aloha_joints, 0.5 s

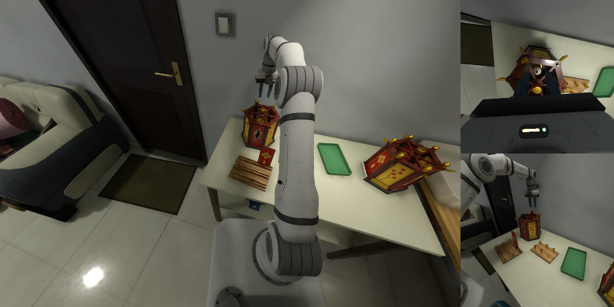R joints -1 46 53 0 82 0, 745 12 263, 0 -1 -100, 2 -100 1, 32. Torso joints 462. Base. Camera -1 154 706, 62 3 -79, 5 -100 0
[-0.019, 0.801, 0.917, -0.006, 1.424, -0.003, 0.30, 0.462, 0.000, 0.000, 0.000]

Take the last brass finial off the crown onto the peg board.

[-0.056, 0.889, 0.805, 0.001, 1.440, -0.001, 0.30, 0.462, 0.000, 0.000, 0.000]
